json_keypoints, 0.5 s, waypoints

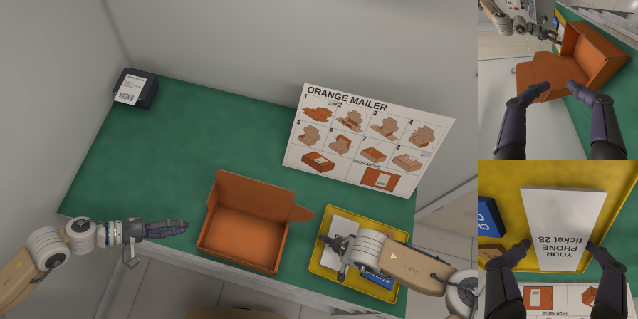R 446 -281 821, 30 -8 -95, 27 96 0, 89, tips 0 -54 146, 0 52 147. L 410 172 996, 25 -91 -34, -10 33 -94, 26, tips 0 21 146, 0 -21 147. Base. Camera 214 6 1896, 41 4 -91, 10 -100 0
{"right": {"points": [410.5, -270.6, 935.6, 431.2, -333.3, 821.5, 460.7, -228.0, 821.4], "thumb": [0.0, -53.5, 146.3], "index": [0.0, 52.4, 146.6]}, "left": {"points": [380.6, 281.1, 1037.7, 408.2, 180.0, 974.9, 412.7, 164.9, 1018.0], "thumb": [0.0, 21.4, 146.5], "index": [0.0, -21.1, 146.6]}, "base": [0.0, 0.0, 0.000]}

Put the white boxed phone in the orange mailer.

{"right": {"points": [409.8, -272.2, 935.4, 432.2, -328.9, 821.3, 458.4, -235.5, 821.2], "thumb": [0.0, -45.5, 146.3], "index": [0.0, 47.8, 146.5]}, "left": {"points": [380.6, 281.0, 1037.7, 408.2, 179.9, 974.9, 412.8, 164.8, 1018.0], "thumb": [0.0, 21.2, 145.8], "index": [0.0, -21.2, 147.0]}, "base": [0.0, 0.1, 0.000]}
